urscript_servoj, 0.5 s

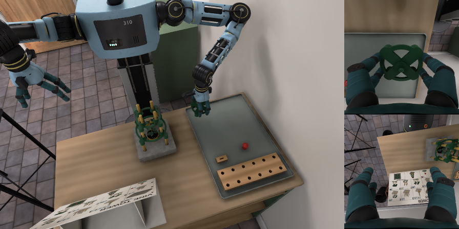R joints 124 53 -97 97 114 -108 -43, 443 -249 446, 0 0 -100, 0 100 0, 112, tips 19 -66 131, 19 66 131, -19 66 131, -19 -66 131. L joints 43 84 -70 130 68 -72 56, 327 305 102, 1 0 -100, -99 -12 -1, 74, tips 19 44 131, 19 -45 131, -19 -46 131, -19 45 131. Torso joints 771. Base. Camera 960 114 951, -59 4 -81, 16 99 -6
servoj([2.1717, 0.9310, -1.6866, 1.6983, 1.9815, -1.8869, -0.7590]) # right
rq_move(0) # right
set_thumb([0.019, -0.066, 0.131]) # right
set_index([0.019, 0.066, 0.131]) # right
set_middle([-0.019, 0.066, 0.131]) # right
set_ring([-0.019, -0.066, 0.131]) # right
servoj([0.7460, 1.4579, -1.2288, 2.2742, 1.1786, -1.2622, 0.9827]) # left
rq_move(87) # left
set_thumb([0.019, 0.044, 0.131]) # left
set_index([0.019, -0.045, 0.131]) # left
set_middle([-0.019, -0.046, 0.131]) # left
set_ring([-0.019, 0.045, 0.131]) # left
set_torso([0.771])
set_base([0.000, 0.000, 0.0000])

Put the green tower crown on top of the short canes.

servoj([2.1714, 0.9310, -1.6867, 1.6974, 1.9812, -1.8866, -0.7600]) # right
servoj([0.9915, 1.2117, -1.0306, 2.3299, 1.4230, -1.6946, 1.1743]) # left
rq_move(121) # left
set_thumb([0.018, 0.035, 0.131]) # left
set_index([0.019, -0.030, 0.131]) # left
set_middle([-0.019, -0.029, 0.131]) # left
set_ring([-0.019, 0.027, 0.131]) # left
set_base([0.000, 0.000, -0.0001])
